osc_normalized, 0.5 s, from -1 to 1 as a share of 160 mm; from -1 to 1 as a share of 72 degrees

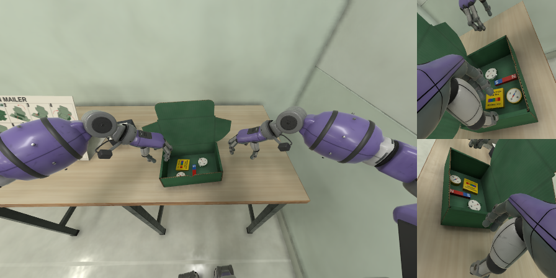R 407 -193 124, 0 0 -100, 52 86 0, 64, tips 15 7 125, 24 86 126, 6 86 125, -10 40 66. L 416 130 139, 0 0 -100, -25 97 0, 28, tips 15 -25 124, 24 -68 126, 7 -68 125, -10 -40 66. Base. Camera 87 -11 571, 68 -9 -73, -14 -99 0

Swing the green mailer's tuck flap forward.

[0.000, 0.000, 0.000, 0.000, 0.000, 0.000, -0.34, 0.000, 0.000, 0.000, 0.000, 0.000, 0.000, 0.000, 0.000, 0.000, 0.000, 0.000, 0.000, -0.006, 0.129, 0.025, 0.000, 0.000, 0.046, 0.42, 0.000, 0.000, 0.000, 0.000, 0.000, 0.000, 0.000, 0.000, 0.000, 0.000, 0.000, 0.000, 0.000, 0.000, 0.000]
